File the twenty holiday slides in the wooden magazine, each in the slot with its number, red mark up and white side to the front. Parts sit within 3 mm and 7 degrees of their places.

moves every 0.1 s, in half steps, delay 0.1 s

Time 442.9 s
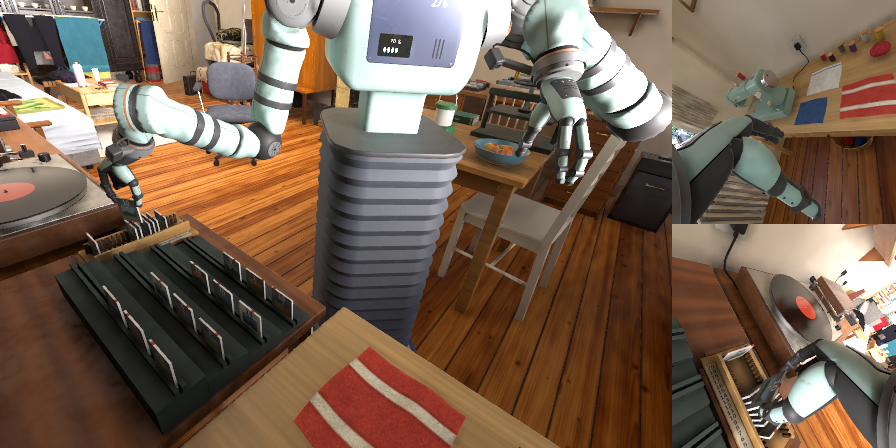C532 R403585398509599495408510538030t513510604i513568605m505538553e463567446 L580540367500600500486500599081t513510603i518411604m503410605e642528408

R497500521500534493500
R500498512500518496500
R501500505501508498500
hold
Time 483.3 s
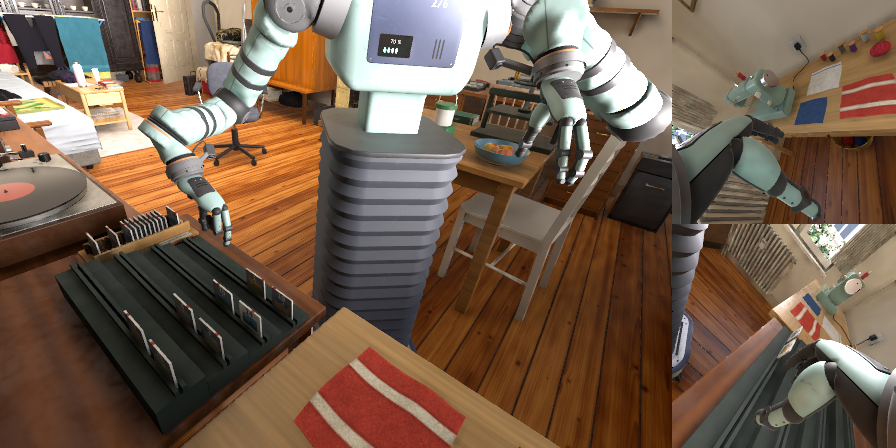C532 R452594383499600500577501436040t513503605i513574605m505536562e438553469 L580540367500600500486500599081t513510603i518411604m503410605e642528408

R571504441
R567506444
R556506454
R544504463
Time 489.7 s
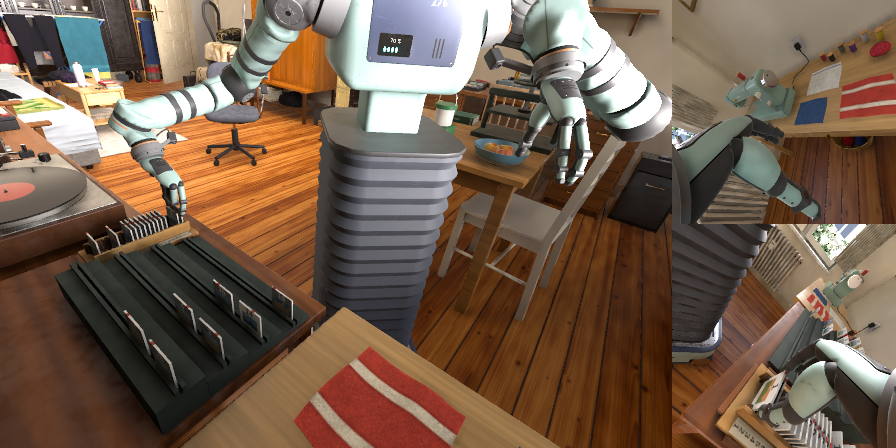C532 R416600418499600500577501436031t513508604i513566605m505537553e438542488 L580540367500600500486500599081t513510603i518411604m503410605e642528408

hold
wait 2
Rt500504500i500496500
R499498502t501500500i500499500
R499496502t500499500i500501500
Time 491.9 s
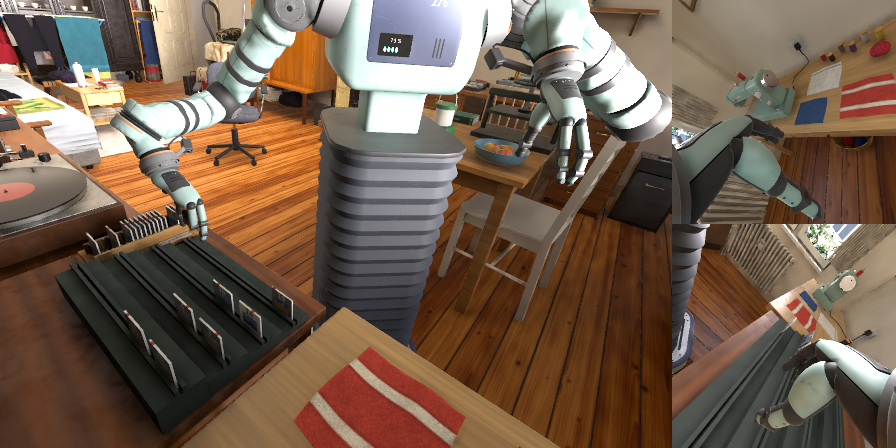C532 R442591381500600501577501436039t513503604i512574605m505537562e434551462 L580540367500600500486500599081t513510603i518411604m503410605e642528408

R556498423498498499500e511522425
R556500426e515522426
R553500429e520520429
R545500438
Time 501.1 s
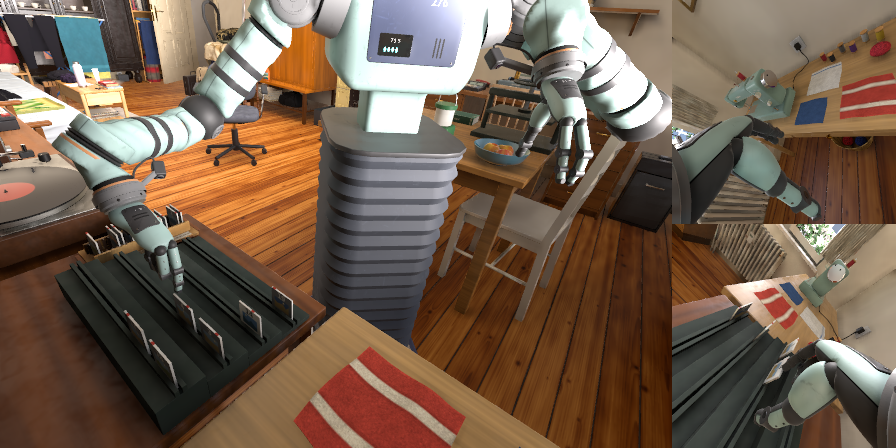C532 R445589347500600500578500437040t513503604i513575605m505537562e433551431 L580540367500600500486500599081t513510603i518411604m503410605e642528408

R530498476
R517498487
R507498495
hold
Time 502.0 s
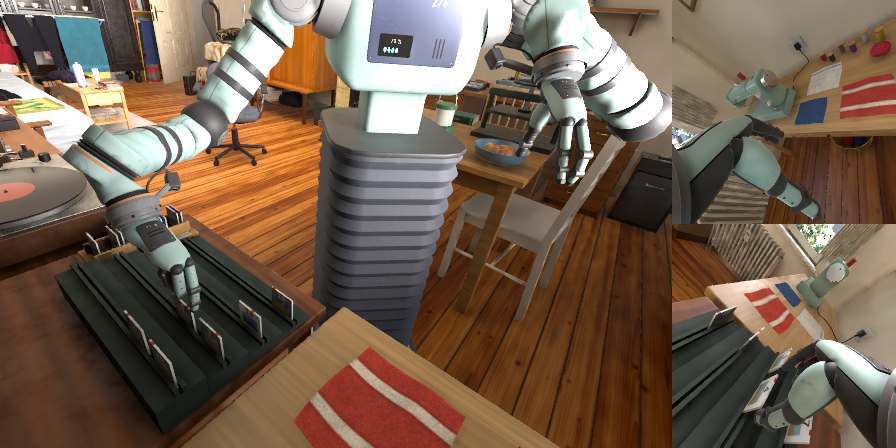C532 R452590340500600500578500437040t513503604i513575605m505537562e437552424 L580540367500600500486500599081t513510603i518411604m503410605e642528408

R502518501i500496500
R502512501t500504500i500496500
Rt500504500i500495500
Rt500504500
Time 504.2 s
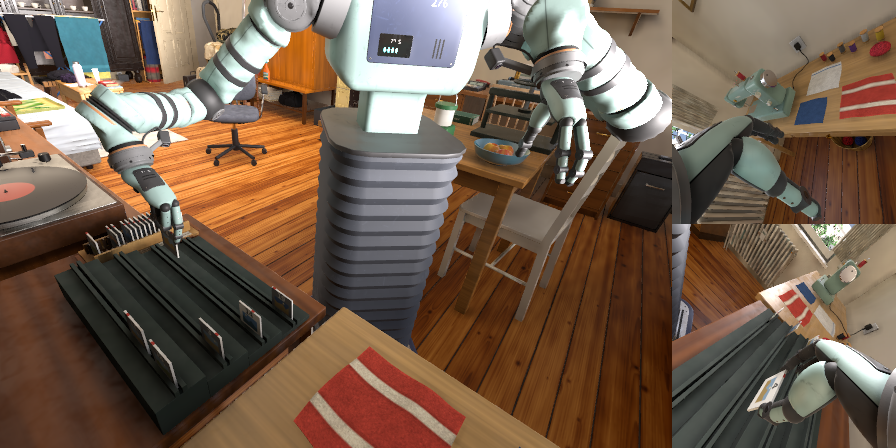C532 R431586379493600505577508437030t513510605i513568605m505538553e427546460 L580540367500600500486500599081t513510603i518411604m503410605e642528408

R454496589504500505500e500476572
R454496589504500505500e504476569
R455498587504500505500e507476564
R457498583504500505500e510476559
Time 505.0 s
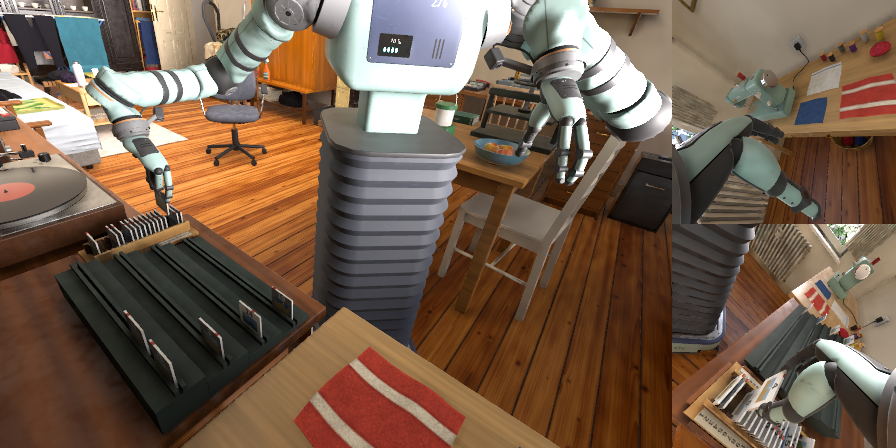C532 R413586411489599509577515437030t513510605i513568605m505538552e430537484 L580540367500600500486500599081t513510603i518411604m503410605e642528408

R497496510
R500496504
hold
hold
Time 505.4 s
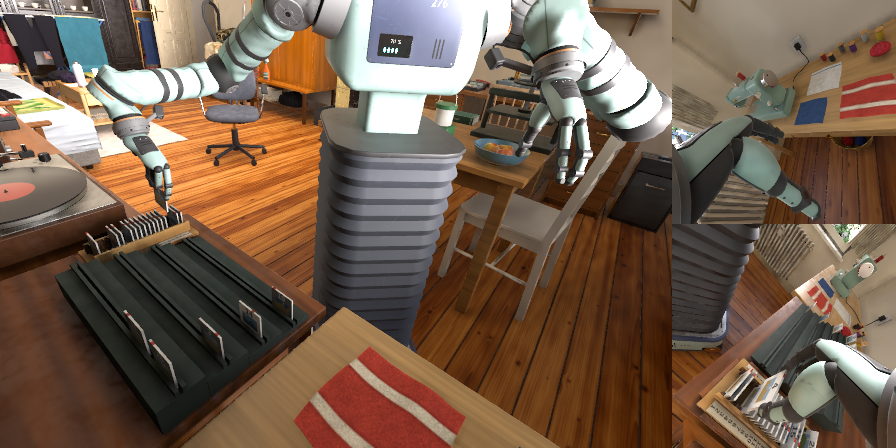C532 R412586412487599510576516437030t513510605i513568605m505538552e430537485 L580540367500600500486500599081t513510603i518411604m503410605e642528408

hold
R502516501
R502534501
R502534501499500502500
R502524501
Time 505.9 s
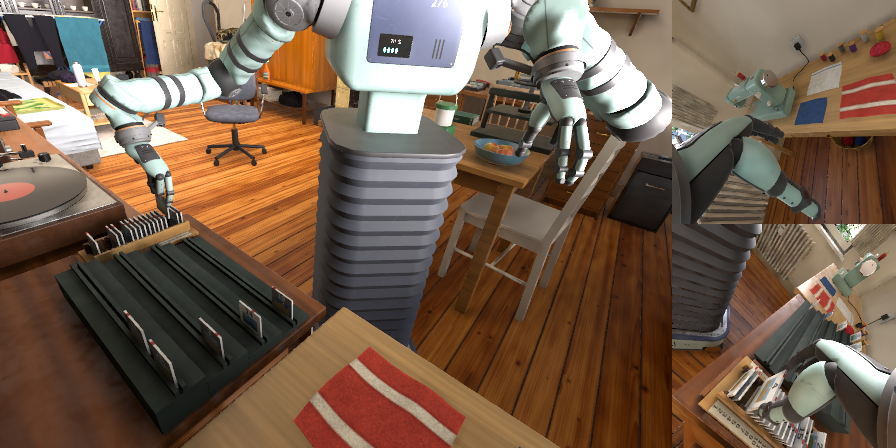C532 R412591412487599510576516437030t513510605i513568605m505538552e431539484 L580540367500600500486500599081t513510603i518411604m503410605e642528408

R503514502
R504508500
R504504498
R504502498
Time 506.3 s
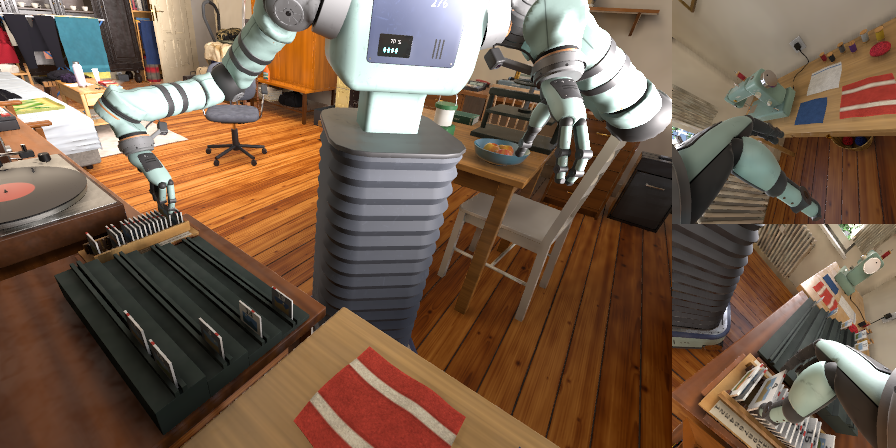C532 R413595412487599509576516437030t513510605i513568605m505538552e433541483 L580540367500600500486500599081t513510603i518411604m503410605e642528408

R503502499498500496500
R502502501494500494500
R500502504492500491500
R496504507491500488500
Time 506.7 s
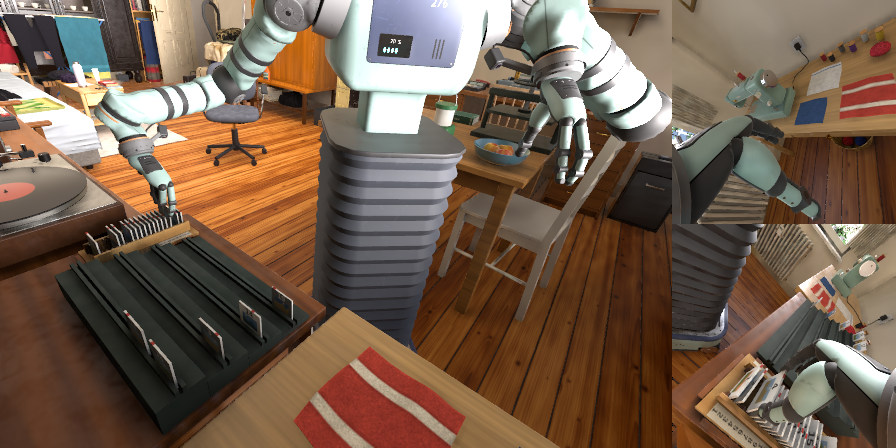C532 R413596412490599507577512437031t513509605i513567605m505538552e434542483 L580540367500600500486500599081t513510603i518411604m503410605e642528408

R494508506490500490500
R494512506492500493500
R497516505496500495500
R500518504498500496500
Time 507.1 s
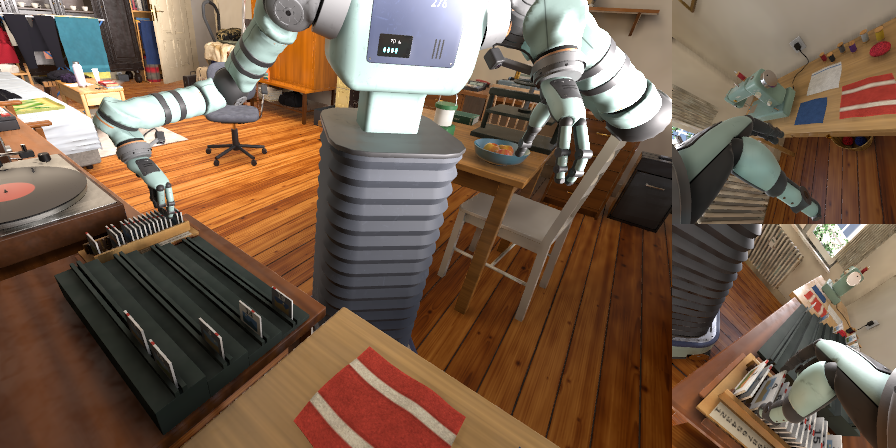C532 R412600413498600500577502437031t513509605i513567605m505538552e436544482 L580540367500600500486500599081t513510603i518411604m503410605e642528408

hold
R502500501
hold
hold
Rt501507500i500494500
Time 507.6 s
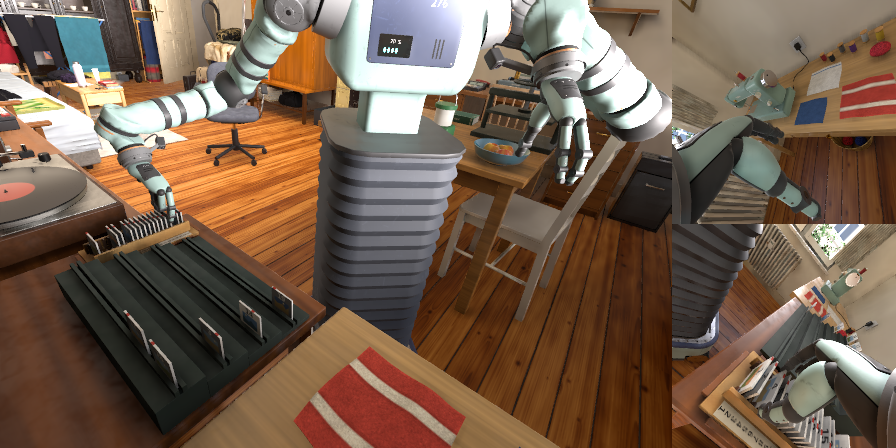C532 R412601413499600500577501437031t513509605i513567605m505538552e436545481 L580540367500600500486500599081t513510603i518411604m503410605e642528408

R500498500t500502500i500498500
R499496502t500499500i500501500
R501494503t500498500i500501500
R502488501t500498500i500502500e503502499
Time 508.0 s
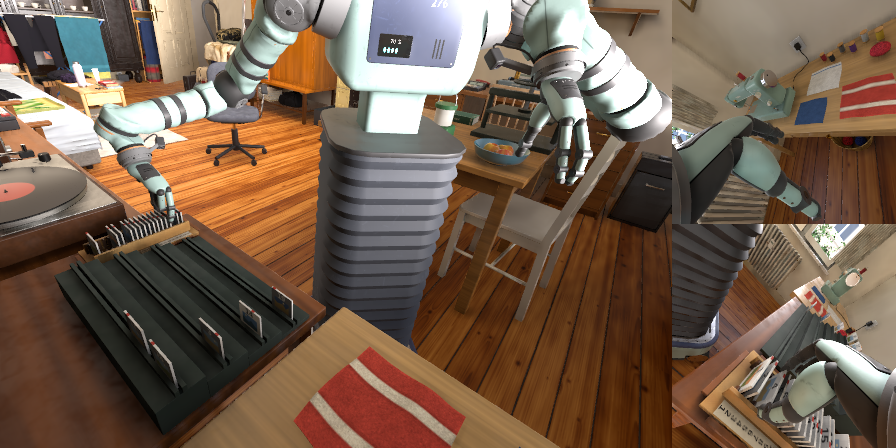C532 R411601413499600500577501437032t513508605i513569605m505538552e436545481 L580540367500600500486500599081t513510603i518411604m503410605e642528408

R502482501t500497500i500502500
R502474501t500495500i500505500m500500501
R502470497t500497500m500499505
R509472475
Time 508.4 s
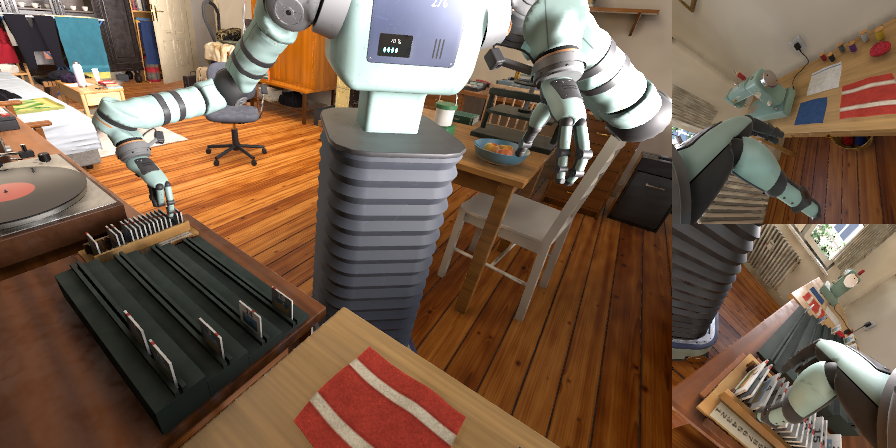C532 R412596412498600500577501437039t513504605i513573605m505538554e435543482 L580540367500600500486500599081t513510603i518411604m503410605e642528408

R518478453m500500505
R526480430m500500505
R530480416m500500504e483514446
R533478411499500497500m500499504e483516437
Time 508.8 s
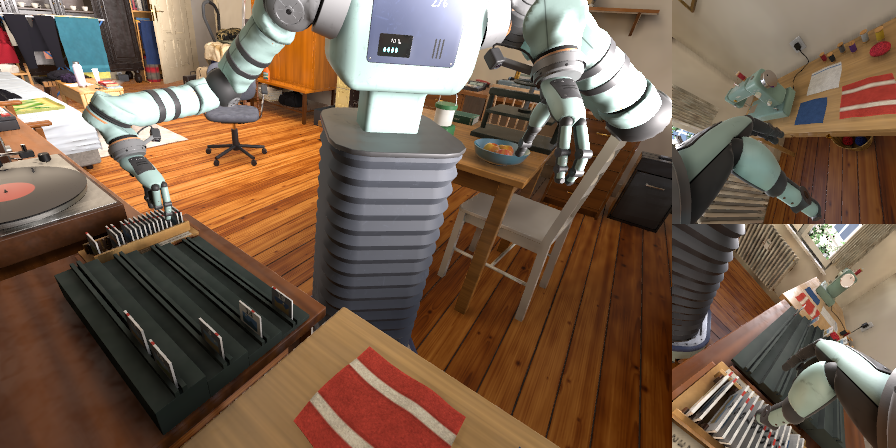C532 R417592398499600500577501437039t513504605i513574605m505537560e431545474 L580540367500600500486500599081t513510603i518411604m503410605e642528408

R534480409
R534480409
R533482411
R533484411e494510423
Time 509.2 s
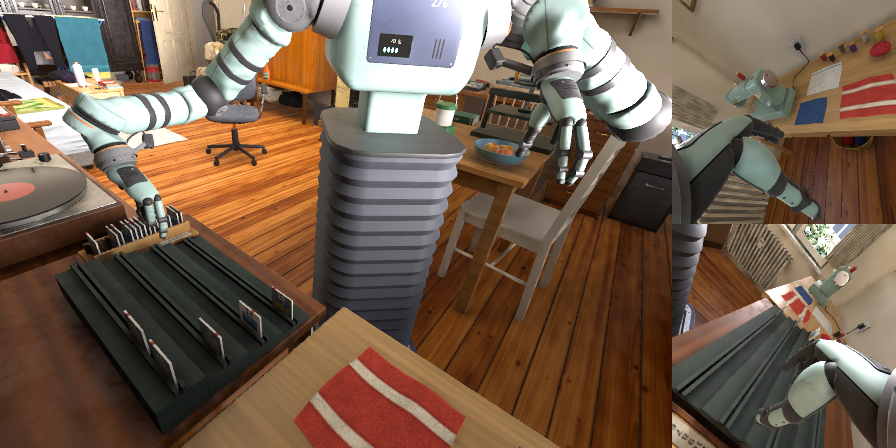C532 R423589380500600500577500437039t513504605i513574605m505536562e428546462 L580540367500600500486500599081t513510603i518411604m503410605e642528408

R533484411e500512419
R533486411e504508417
R533488411e507504416
R533488411e512500415
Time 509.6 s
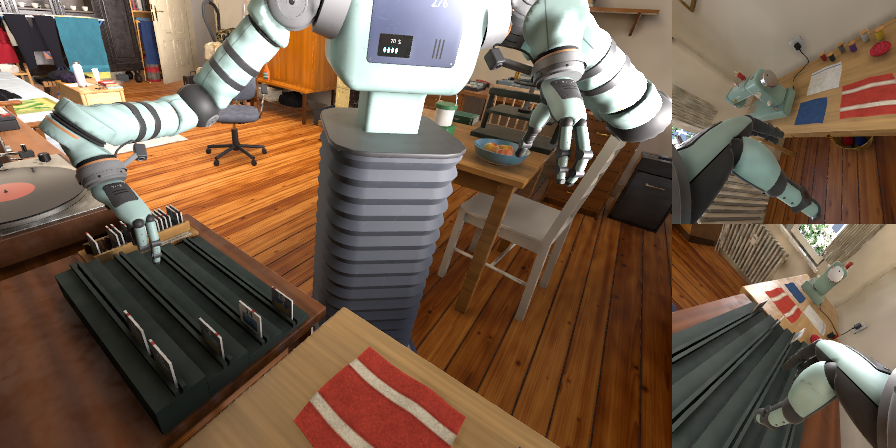C532 R430587359500600500577500437039t513504605i513574605m505536562e427548444 L580540367500600500486500599081t513510603i518411604m503410605e642528408

R533490411e518498413
R534492413e523496412
R532494417e526494415
R527494428
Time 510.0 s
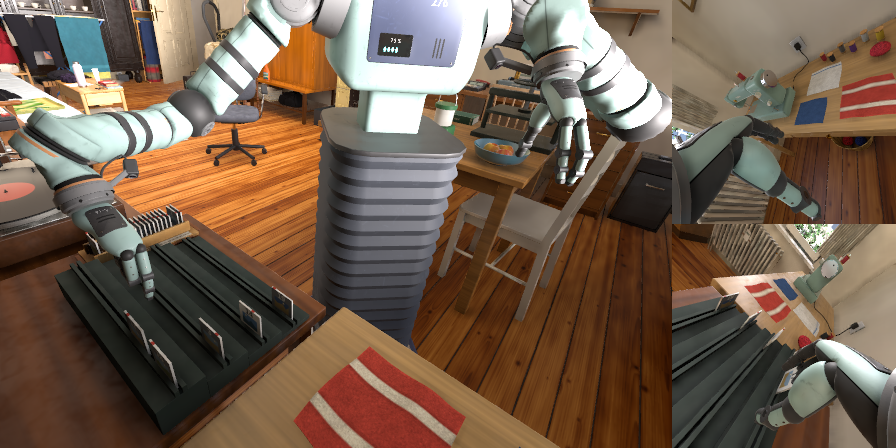C532 R437586339500600501577500437039t513504605i513574605m505536562e431547425 L580540367500600500486500599081t513510603i518411604m503410605e642528408

R523496444
R516496463
R509496480
R504496493500500500500
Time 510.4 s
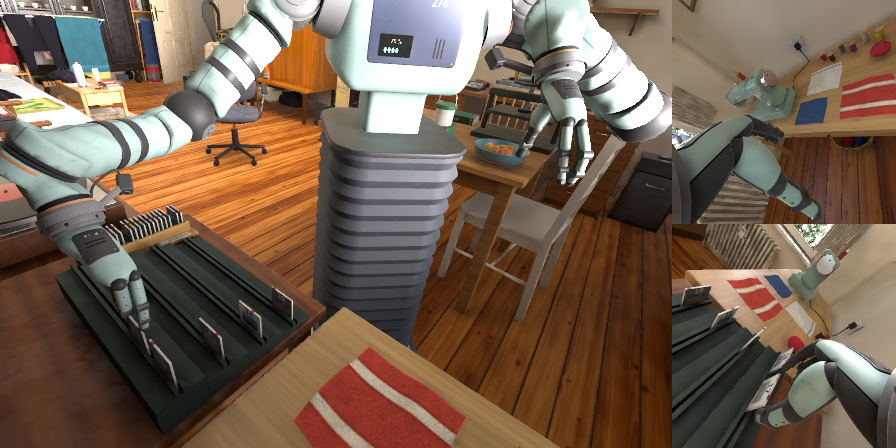C532 R442586327500600500577500437039t513504605i513574605m505536562e436545411 L580540367500600500486500599081t513510603i518411604m503410605e642528408

hold
hold
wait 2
R502510501t500504500i500495500
R502522501498498499500t500509500
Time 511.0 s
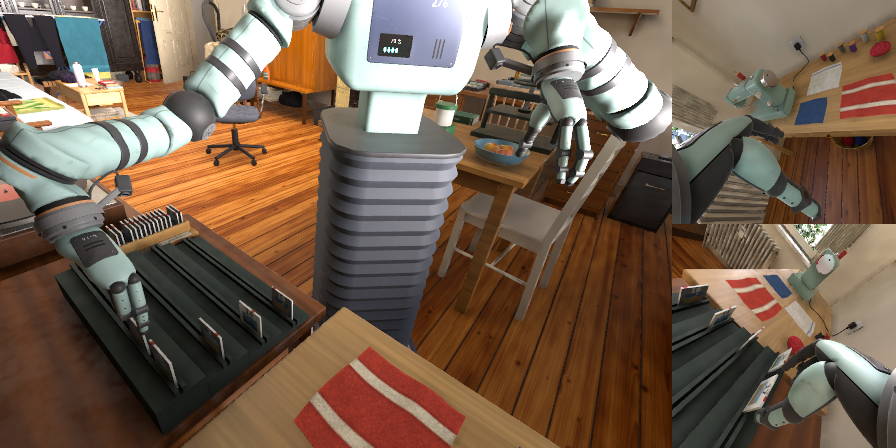C532 R442586327500600500577500437039t513504605i513574605m505536562e436545410 L580540367500600500486500599081t513510603i518411604m503410605e642528408

R502520504
R502512504t500503500i500495500
R502504501t500498500i500499500
Rt500502500i501494500m500500499
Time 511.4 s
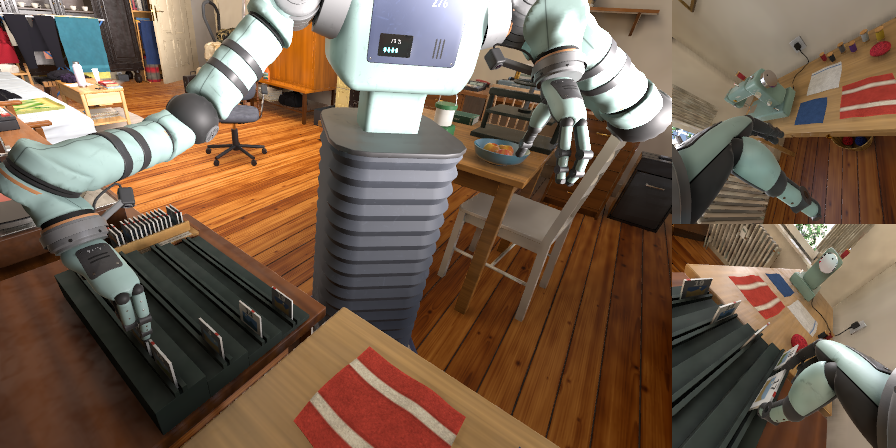C532 R442591327501600500578499437030t513510605i513570605m505536562e437546410 L580540367500600500486500599081t513510603i518411604m503410605e642528408

R501498503t500507499i501492499m500500497
hold
Rt500509499i500492499m500500497
R501494503i500491499m500500497
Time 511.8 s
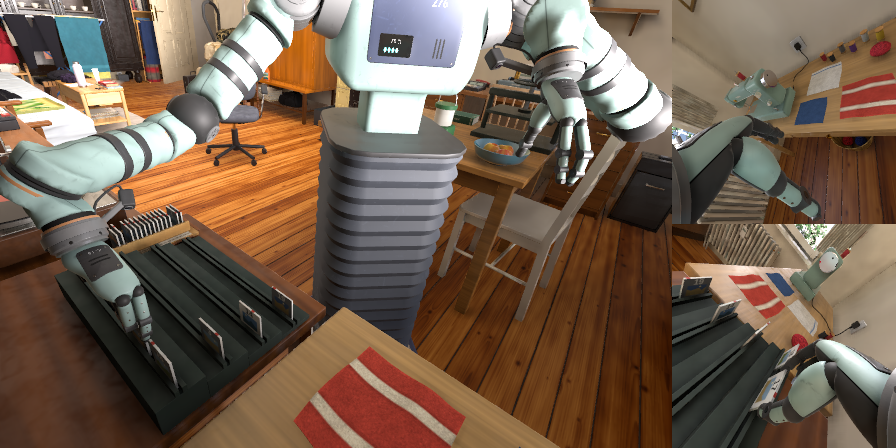C532 R442591327501600500578499437030t513510605i513568605m505536560e437546410 L580540367500600500486500599081t513510603i518411604m503410605e642528408

R501488503
R501480503m500500497
R502470501
R500464504
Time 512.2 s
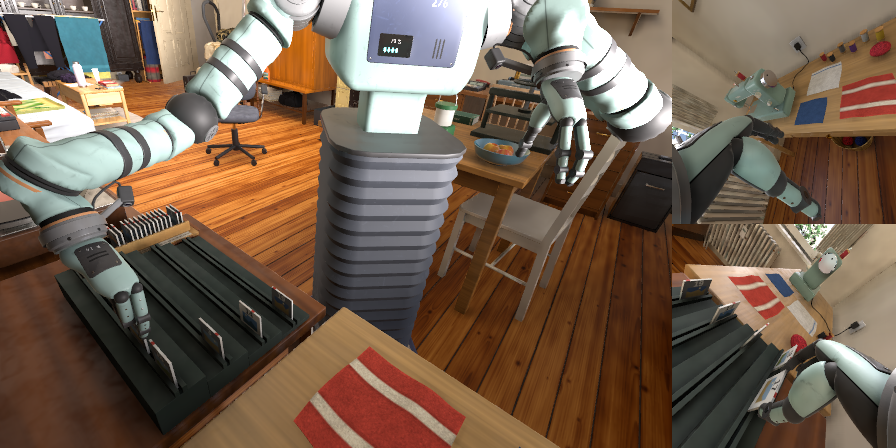C532 R442589327500600500578500437030t513510604i512568605m505537557e437545410 L580540367500600500486500599081t513510603i518411604m503410605e642528408

R487472523501500503500m500500498
R470486545502500504500
R457494563503500502500
R446496573502500504500m500501498e473502558
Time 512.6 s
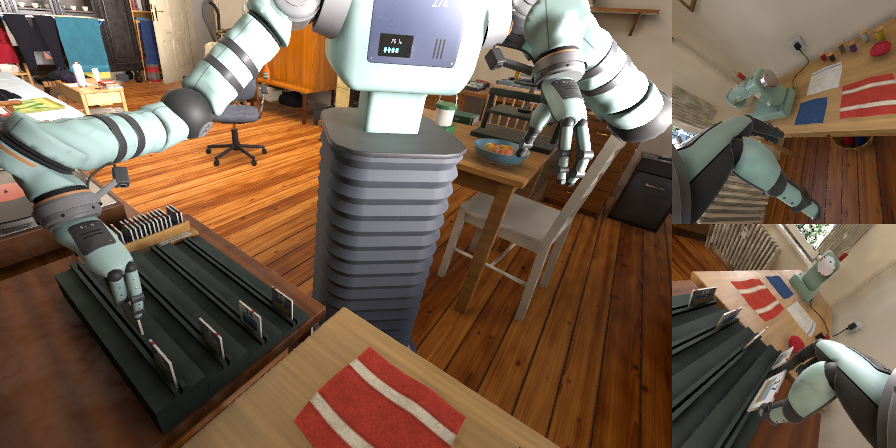C532 R438584331499600501578501437030t513510604i512568605m505537555e432544415 L580540367500600500486500599081t513510603i518411604m503410605e642528408

R443496578502500504500e474500561
R443496578504500505500e471494562
R444498577504500505500e473492558
R445498575504500505500e478490559
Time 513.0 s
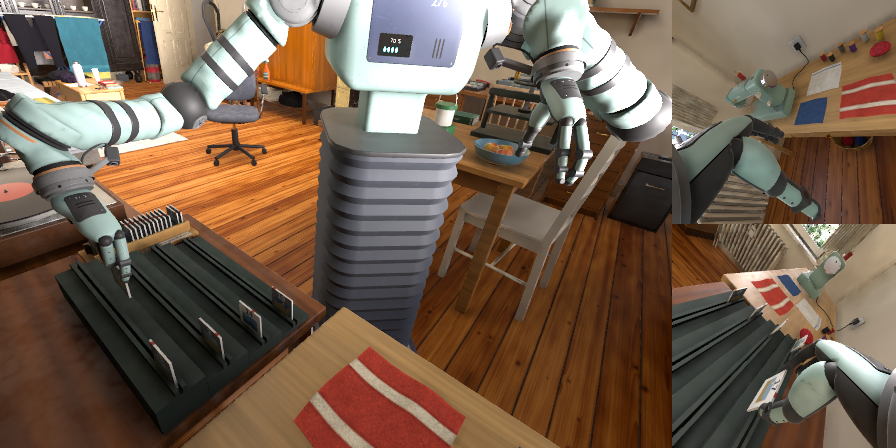C532 R425584348496600503578505437030t513510604i512568605m505538553e426544429 L580540367500600500486500599081t513510603i518411604m503410605e642528408

R444498577504500505500e480486558
R445498579504500505500e483486557
R445500579504500505500e485486554
R444500577504500505500e487486550
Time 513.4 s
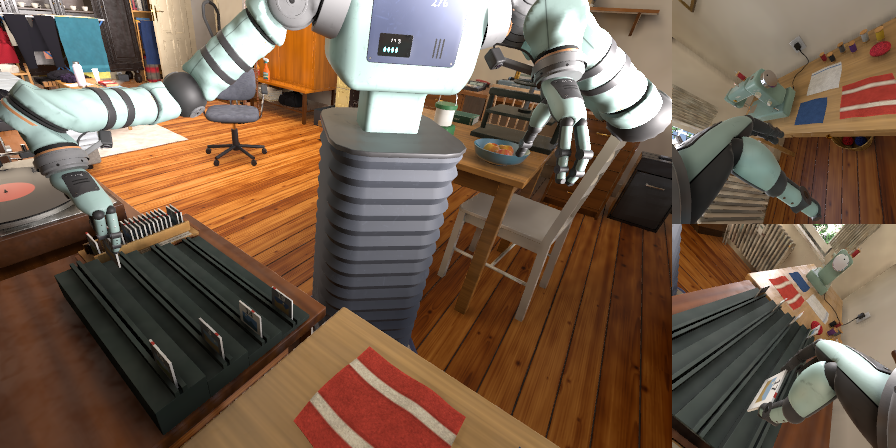C532 R413584365492600505577509437030t513510604i512568605m505538553e422542443 L580540367500600500486500599081t513510603i518411604m503410605e642528408

R445500575504500505500e490486545
R449502572504500505500
R455502562504500505500
R465500549
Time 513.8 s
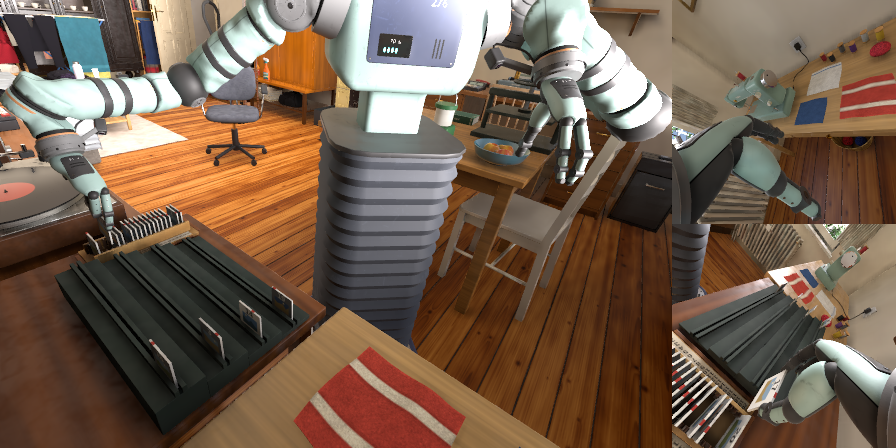C532 R400585381489599508577513438030t513510604i512568605m505538553e419539454 L580540367500600500486500599081t513510603i518411604m503410605e642528408

R478498534
R488498521502500501500
R496498511
R500496504
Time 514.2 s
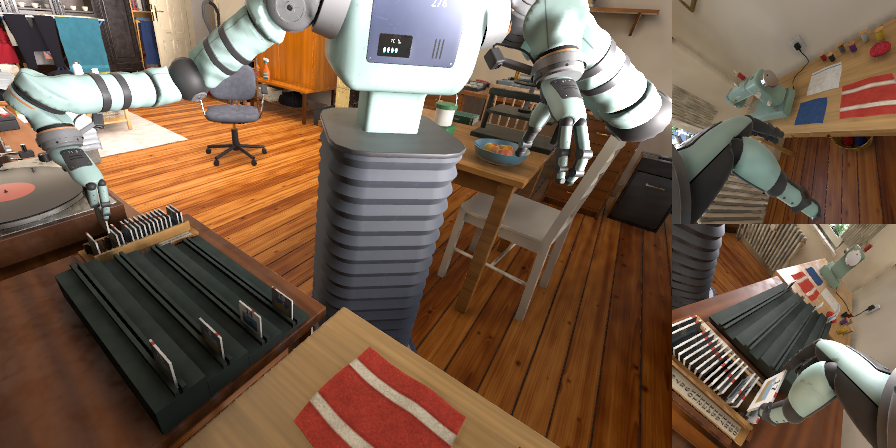C532 R394586389488599509577515438030t513510604i512568605m505538553e419537458 L580540367500600500486500599081t513510603i518411604m503410605e642528408

R502496501
hold
hold
R502516501502502501500
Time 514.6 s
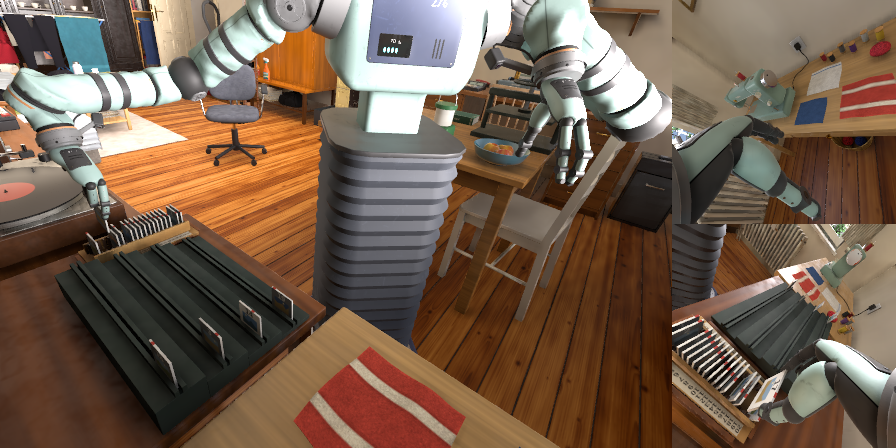C532 R394586389488599509577515438030t513510604i512568605m505538553e419537458 L580540367500600500486500599081t513510603i518411604m503410605e642528408

R502534501
R502532501
R502522501
R502516501
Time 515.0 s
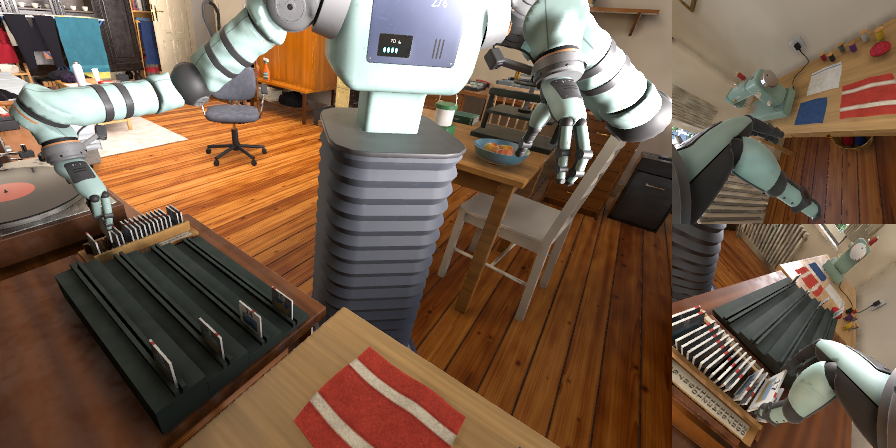C532 R394592389488599510576516437030t513510604i512568605m505538553e420539456 L580540367500600500486500599081t513510603i518411604m503410605e642528408

R503508499
R505504499
R504502500
R503502502497500498500
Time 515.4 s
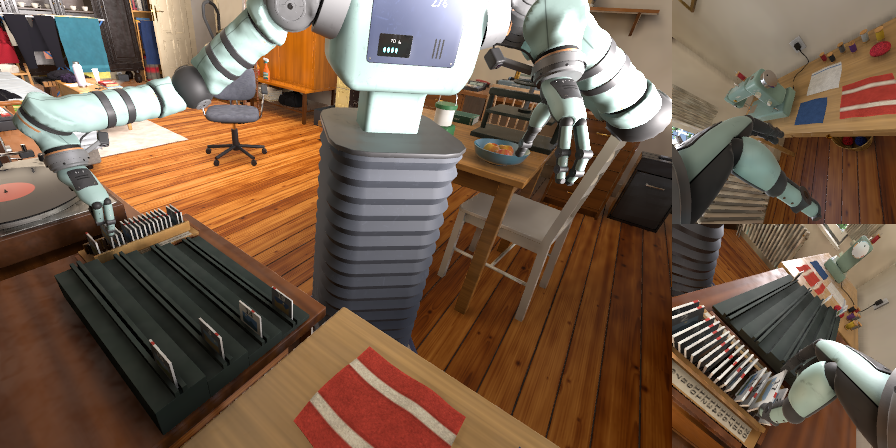C532 R394595389488599510576516437030t513510604i512568605m505538553e421541455 L580540367500600500486500599081t513510603i518411604m503410605e642528408

R502502501494500494500
R498502503492500491500
R496504507489500487500
R495508509490500490500
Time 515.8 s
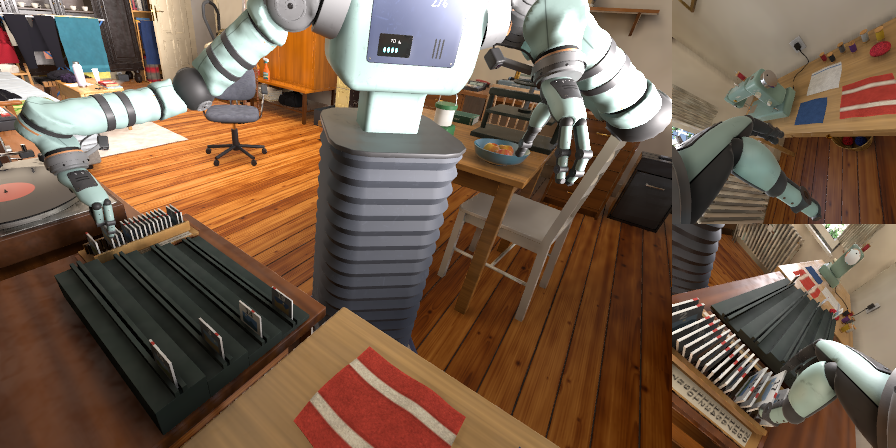C532 R394597389495600504577507437030t513509604i513567605m505538553e422542455 L580540367500600500486500599081t513510603i518411604m503410605e642528408

R496512507492500493500
R497514505496500495500
R498516503498500496500
R501510503
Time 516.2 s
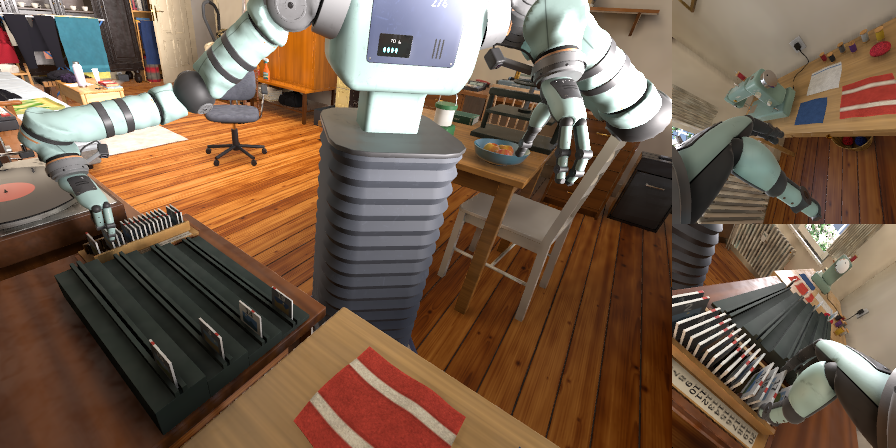C532 R393601390500600500577500436030t513509604i513567605m505538553e423543453 L580540367500600500486500599081t513510603i518411604m503410605e642528408

R501500503
hold
hold
R501498503t500507500i500494500
Rt500502500i500498500
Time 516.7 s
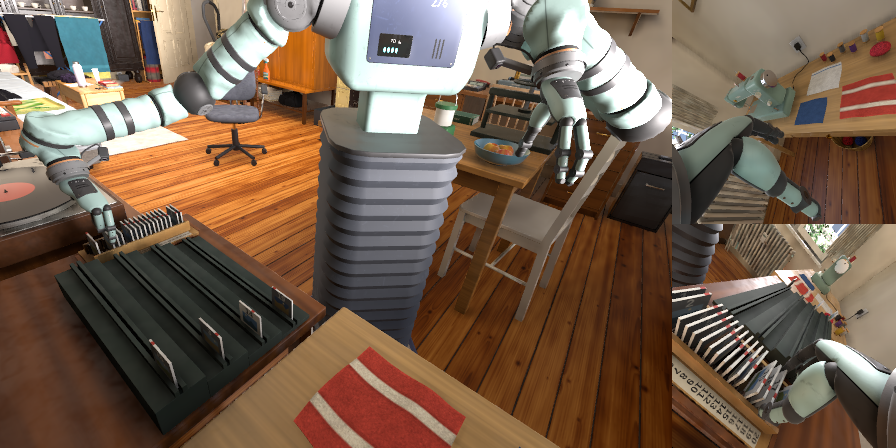C532 R393601390500600500577500436030t513510604i512568605m505538553e423543452 L580540367500600500486500599081t513510603i518411604m503410605e642528408

Rt500499500i500501500
R502494501t500498500i500501500
R502488501t500498500i500501500
R502480501t500497500i500502500
R501474503t500495500i500505500m500500501
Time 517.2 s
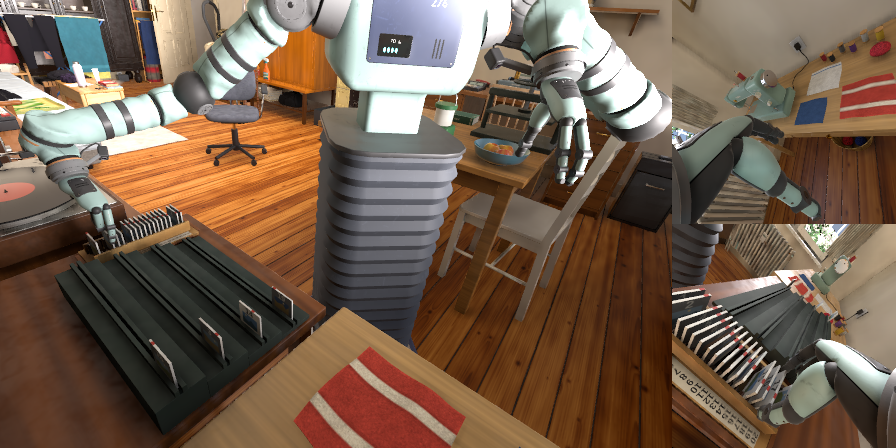C532 R393600390500600500577500436033t513507605i512570605m505538553e423543453 L580540367500600500486500599081t513510603i518411604m503410605e642528408

R506470501t500496500m500499505e499498509
R530476492t500498500m500500505
R557484482m500500505
R580488470m500500505
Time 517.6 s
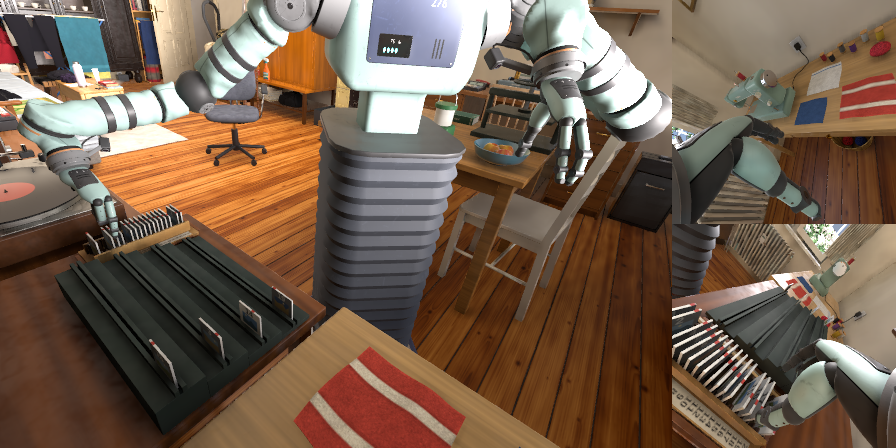C532 R397595388499600500577501436039t513504605i512574605m505537557e423543455 L580540367500600500486500599081t513510603i518411604m503410605e642528408

R594490464
R602490464m500500503
R603492462m500500502e529528498
R603494462e531530490
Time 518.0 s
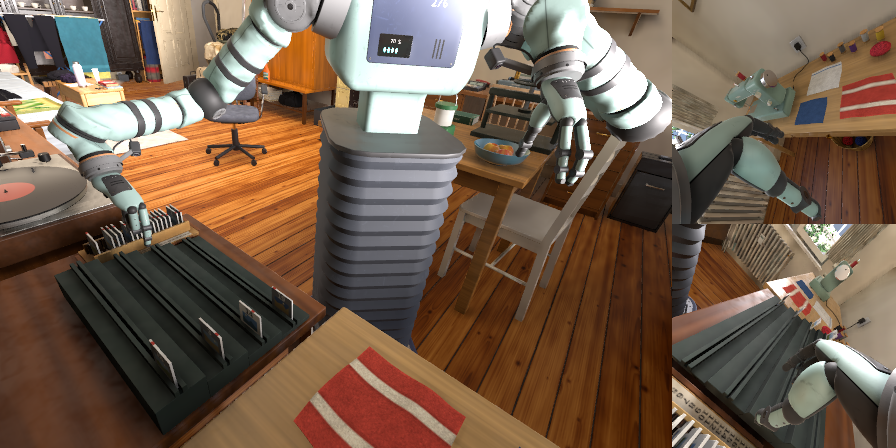C532 R418594381499600501577501436039t513504605i512574605m505537562e428547459 L580540367500600500486500599081t513510603i518411604m503410605e642528408

R602494464e529526486
R602494464e529524482
R602498464e530526476
R602498464e532526472
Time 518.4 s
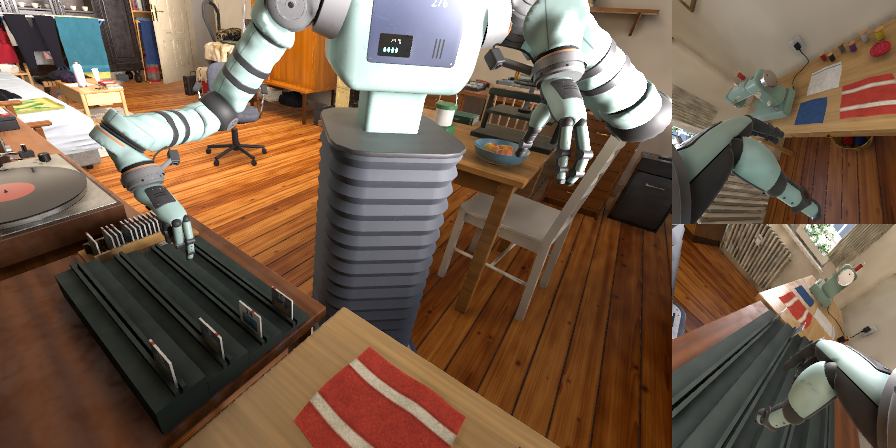C532 R440593372499600500577501436039t513504605i512574605m505537562e434553456 L580540367500600500486500599081t513510603i518411604m503410605e642528408

R602500464e535526467
R600502463e540526463
R600502463e544526460
R599504465e546524460
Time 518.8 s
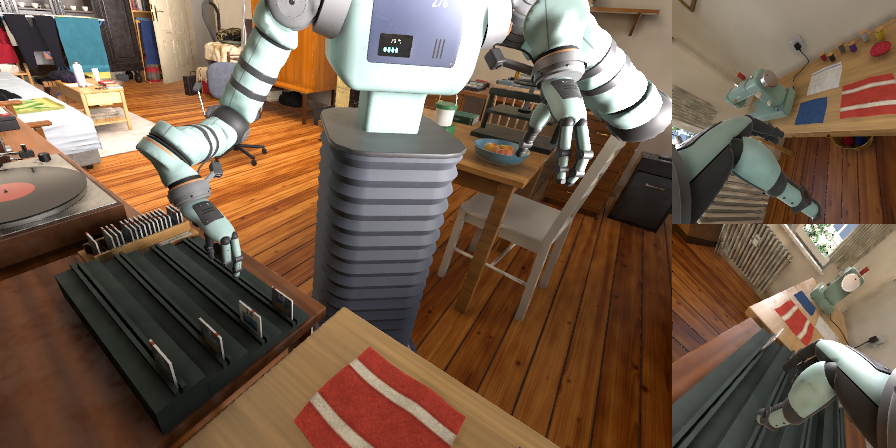C532 R463594363499600500577501436039t513504605i512574605m505537562e442559449 L580540367500600500486500599081t513510603i518411604m503410605e642528408

R593506466e548522461
R579504471e543518465
R563504479e537512473
R543502485e524506482
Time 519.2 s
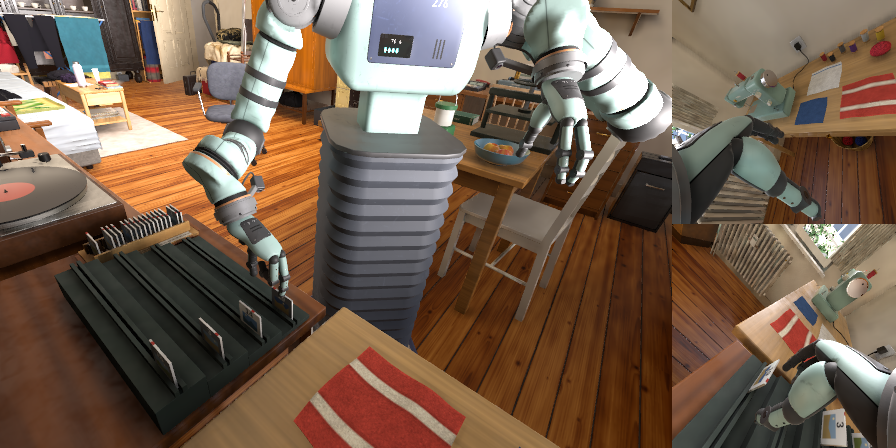C532 R482596356499600500577501436039t513504605i512574605m505537562e452564440 L580540367500600500486500599081t513510603i518411604m503410605e642528408

R526498492e516504488
R510498499
R503498502
hold
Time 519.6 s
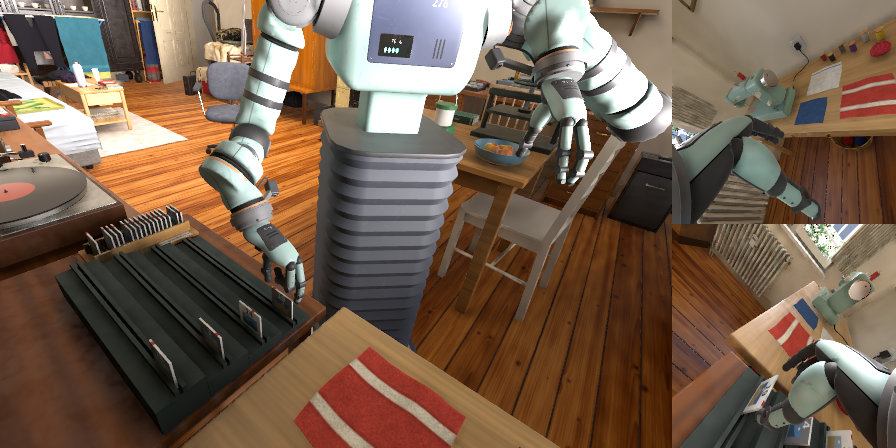C532 R487597354500600500577501436039t513504605i512574605m505537562e456565437 L580540367500600500486500599081t513510603i518411604m503410605e642528408

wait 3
R499498502
hold
R499498502
hold
hold
R498508503500498500500t500502500i500497500
R497520505t500508500i500494500
R498520503t500509500
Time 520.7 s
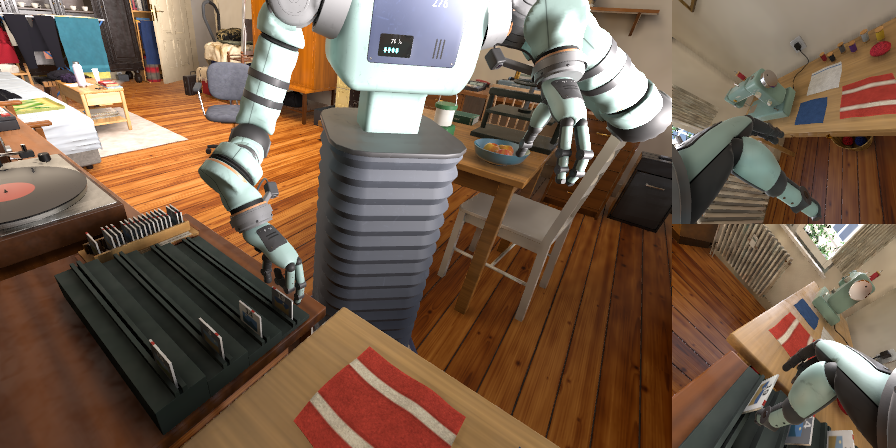C532 R486598354500600500578500437039t513504605i512574605m505537562e456565438 L580540367500600500486500599081t513510603i518411604m503410605e642528408

R499512502t500504500i500495500
R501504503t500498500i500499500
R501500503t500502500i501495500m500500499
Rt500507500i501491500m500500497
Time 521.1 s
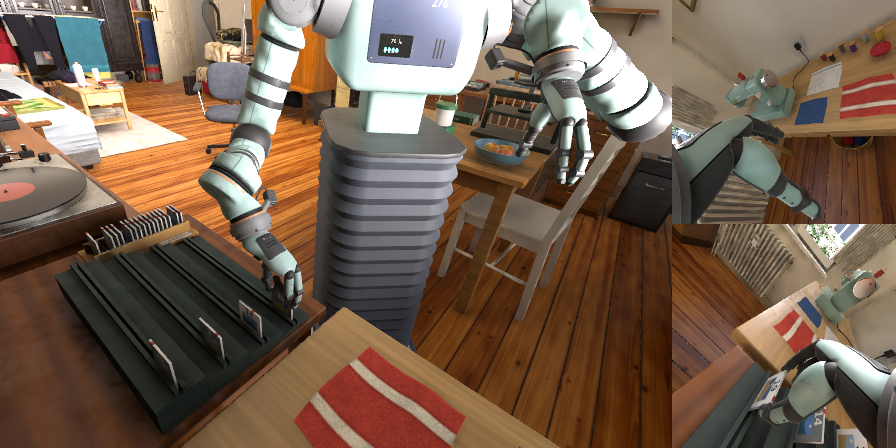C532 R486601355500600500578500437032t513509605i512570605m505537562e457565438 L580540367500600500486500599081t513510603i518411604m503410605e642528408

hold
Rt501509499i501491499m500500497
Rm500500497
R500490500
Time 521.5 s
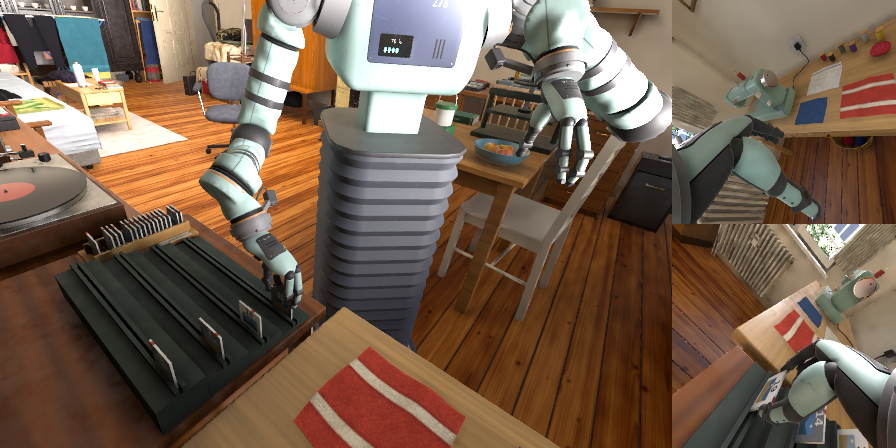C532 R486601355500600500578500437030t513509605i513567605m505537559e457565439 L580540367500600500486500599081t513510603i518411604m503410605e642528408

R502480501m500500497
R501470503
R495464504
R472470512m500500498e481494505
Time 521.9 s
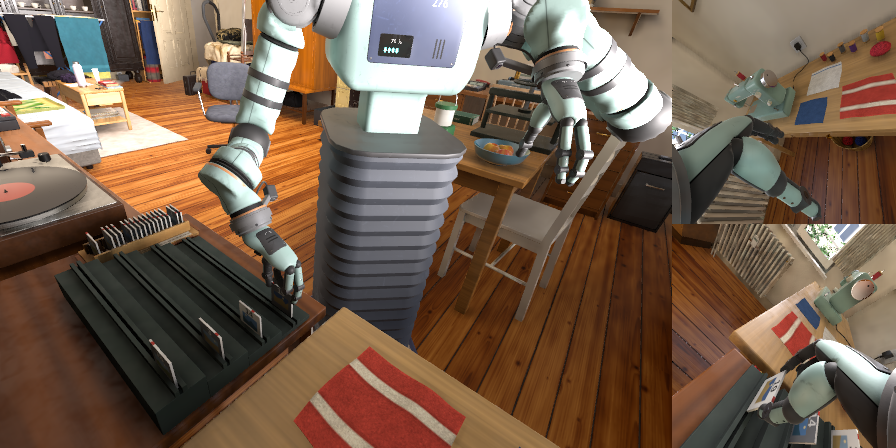C532 R486598355500600500578500437030t513509604i513567605m505537556e456565438 L580540367500600500486500599081t513510603i518411604m503410605e642528408

R445482519502500501500e470490515
R420486528e457482523
R405486533502500504500m500501498e446476529
R399486534504500505500e446474529
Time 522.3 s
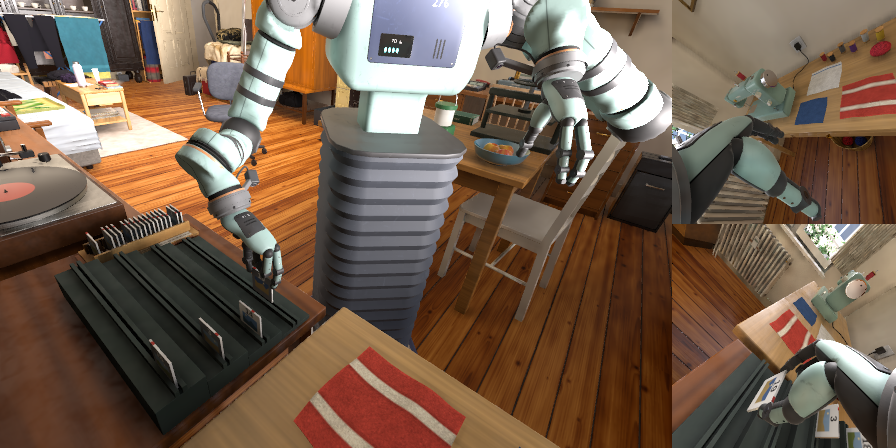C532 R475593358499600501578501437030t513509604i513567605m505537555e449562441 L580540367500600500486500599081t513510603i518411604m503410605e642528408

R399486534504500505500e449472528
R399486534502500504500e452470528
R399486534502500504500e457470526
R401486535504500505500e459470523
